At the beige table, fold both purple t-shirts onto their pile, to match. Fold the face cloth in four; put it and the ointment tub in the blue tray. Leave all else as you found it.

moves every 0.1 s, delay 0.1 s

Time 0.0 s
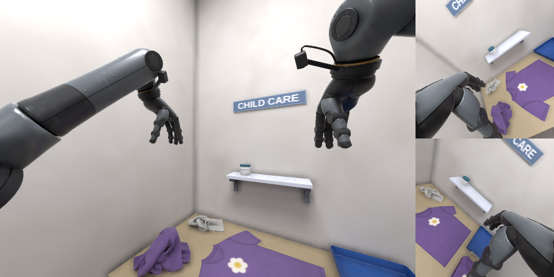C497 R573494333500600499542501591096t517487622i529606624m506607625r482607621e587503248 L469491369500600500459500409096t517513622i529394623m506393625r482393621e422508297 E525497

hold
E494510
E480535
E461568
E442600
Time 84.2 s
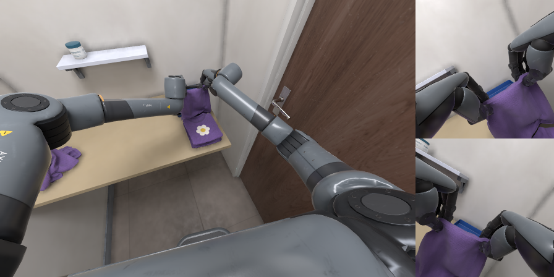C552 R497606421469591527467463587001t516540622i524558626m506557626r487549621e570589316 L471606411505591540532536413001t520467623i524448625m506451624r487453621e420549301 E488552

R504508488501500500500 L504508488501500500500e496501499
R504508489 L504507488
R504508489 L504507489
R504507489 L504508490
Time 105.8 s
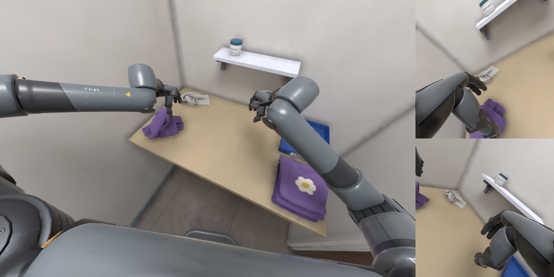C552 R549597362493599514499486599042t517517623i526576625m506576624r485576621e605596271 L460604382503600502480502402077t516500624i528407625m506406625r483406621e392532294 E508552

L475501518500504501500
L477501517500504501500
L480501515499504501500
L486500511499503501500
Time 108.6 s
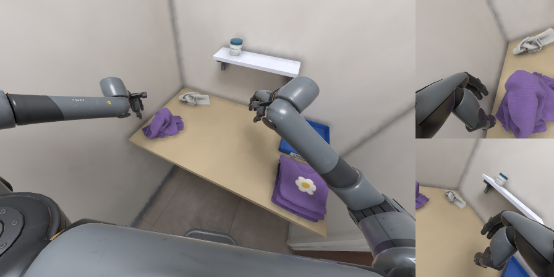C552 R549597362493599514499486599042t517517623i526576625m506576624r485576621e605596271 L414622390500600500534500406045t517484624i526422625m506422625r485422621e389538290 E508552

L492523502500493500500
L492524501500493500500
L494525501500493500500
L495525501501494500500
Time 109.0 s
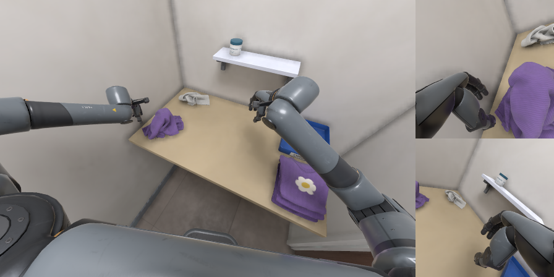C552 R549597362493599514499486599042t517517623i526576625m506576624r485576621e605596271 L410632390500600499544499410045t517484624i526422625m506422625r485422621e390543294 E508552

L497525500500496500500e505510508
L497524500500497500500e507509510
R499500500 L498521501e505510507
L498519501
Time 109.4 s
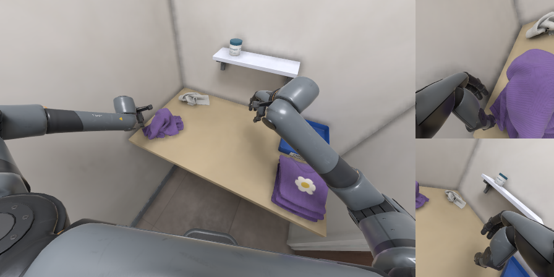C552 R549597362493599514499486599042t517517623i526576625m506576624r485576621e605596271 L410642391500600500549500413045t517484624i526422625m506422625r485423621e392547298 E508552

L498515501500500500500
L497511501r500498499
hold
L497502500
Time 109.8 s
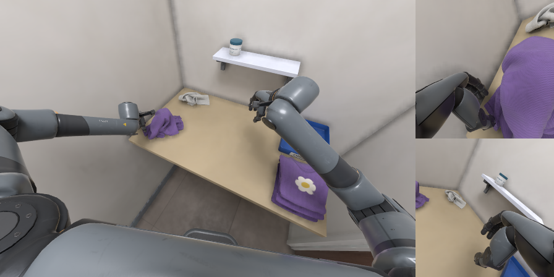C552 R549597362493599514499486599042t517517623i526576625m506576624r485576621e605596271 L410647391499600500549501413045t517484624i526422625m506422625r485423621e393550299 E508552

hold
Lr500497500
L497501500
L498502499r500497500
L499504497499499498500r500497501
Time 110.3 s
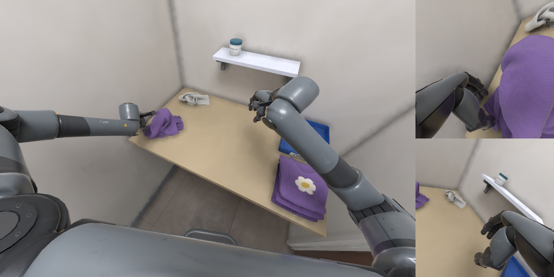C552 R549597362493599514499486599042t517517623i526576625m506576624r485576621e605596271 L410648391499600500549501413045t517484624i526422625m506422625r485422620e393550299 E508552

L499507497
L499507498
L500507500
R501500500 L501508500
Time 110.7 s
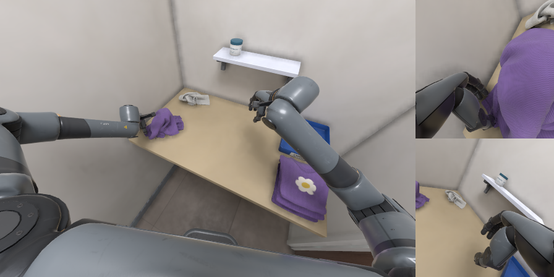C552 R549597362493599514499486599042t517517623i526576625m506576624r485576621e605596271 L410651390500600500550500413045t517484624i526422625m506422625r484420621e393551298 E508552

R501500500
Lr500501499
hold
Lr500502500
hold
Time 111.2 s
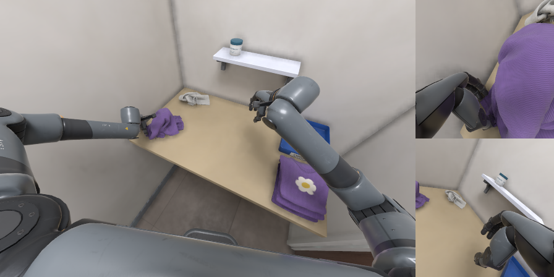C552 R549597362493599514499486599042t517517623i526576625m506576624r485576621e605596271 L410652390500600500550499413045t517484624i526422625m506422625r485422621e394553299 E508552

hold
L500501500
L500502500
L500503500
L500503500
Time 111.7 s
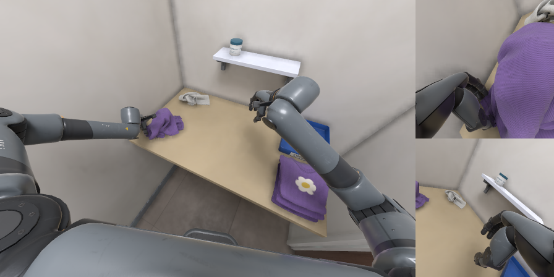C552 R549597362493599514499486599042t517517623i526576625m506576624r485576621e605596271 L410653390500600500550499413045t517484624i526422625m506422625r485422621e394553299 E508552

L500503500
L500503500
L500503500
R499500500 L499504499
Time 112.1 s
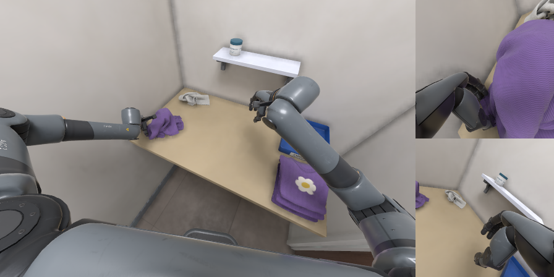C552 R549597362493599514499486599042t517517623i526576625m506576624r485576621e605596271 L410654390500600500550500413045t517484624i526423625m506422625r485422621e394554299 E508552

Li500499500
hold
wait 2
Lt500495500i500504500m500505500r500505500
hold
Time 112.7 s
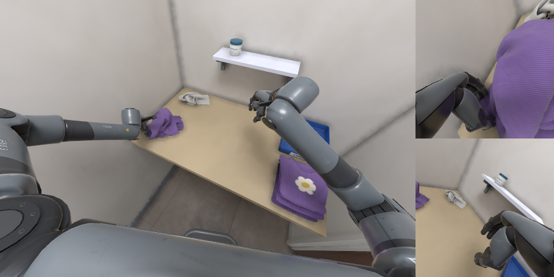C552 R549597362493599514499486599042t517517623i526576625m506576624r485576621e605596271 L410654390501600500550500413045t517484624i526423624m506422625r485423621e394554299 E508552

Lt500495500i500505500m500505500r500505500
L499504499t500496500i500504500m500505500r500505500
Lt500496500i500504500m500505500r500505500
Lt500496500i500504500m500505500r500505500
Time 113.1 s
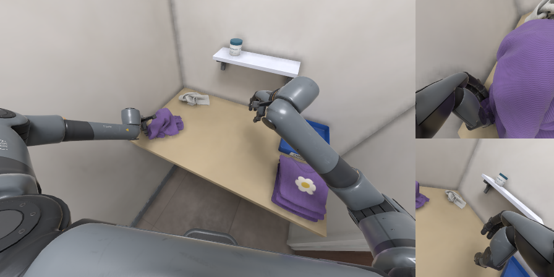C552 R549597362493599514499486599042t517517623i526576625m506576624r485576621e605596271 L410654390501600500550500413033t516479624i526428624m506430625r485431621e394554299 E508552

Lt500495500i500504500m500505500r500505500
L500505499t500495500i500504500m500505500r500505500
Lt501495500i500504500m500505500r500505500
Lt501495500i500504500m500505500r500506500
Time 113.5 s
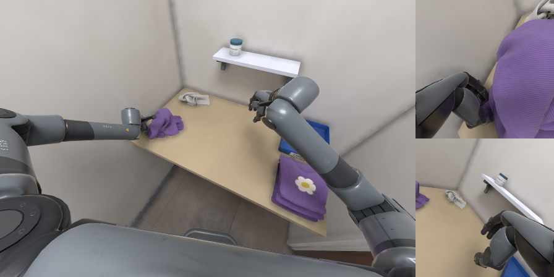C552 R549597362493599514499486599042t517517623i526576625m506576624r485576621e605596271 L410654390501600500550500413025t516475624i525432624m506436625r486436621e394554300 E508552

R500500501 L500504499t501495500i500504500m500505500r500506500
Lt500494500i500504500m500505500r501506500
Lt500494500i500504500m500505500r501506500
Lt500494500i500504500m500505500r501506500
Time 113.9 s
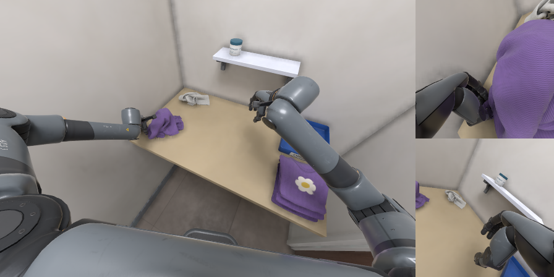C552 R549597362493599514499486599042t517517623i526576625m506576624r485576621e605596271 L410654390501600500550500413013t516469624i525437624m506443625r487444621e394554300 E508552

Lt501494500i500504501m500506500r501506500
Lt501493499i500504500m500506499r501506499
Lt500493500i499505500m500506500
Lt500493500i499506500m500506500
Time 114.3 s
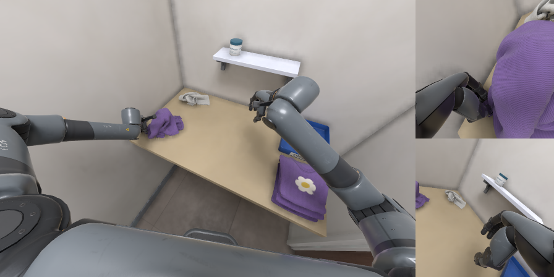C552 R549597362493599514499486599042t517517623i526576625m506576624r485576621e605596271 L410654390501600500550500413003t517465624i525441625m506448625r487451621e394554300 E508552

Lt500498499i499506500m500505499r500501500
Li499508499m500503498
Li499509498
Lt501485496i499507497m500505497
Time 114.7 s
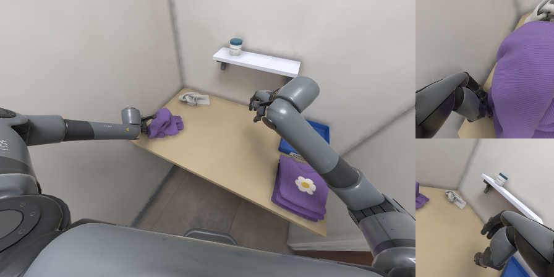C552 R549597362493599514499486599042t517517623i526576625m506576624r485576621e605596271 L410654390500600500550500413001t516466624i524446626m506450626r487452621e394554300 E508552

Lt503470489i499513493m500509495
Lt506457480i498521489m500514493
L499505498t507456476i498524487m500515492
hold
hold
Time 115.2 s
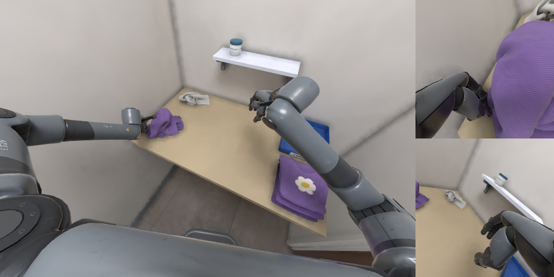C552 R549597362493599514499486599042t517517623i526576625m506576624r485576621e605596271 L410654390501600500550500413000t516462624i524446625m506449626r487452621e394554300 E508552

L499504499
hold
hold
L499505499
hold
L499504499
hold
hold
L500505499
hold
L499504499
hold
hold
L499505499
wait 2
L501498500 B500500500
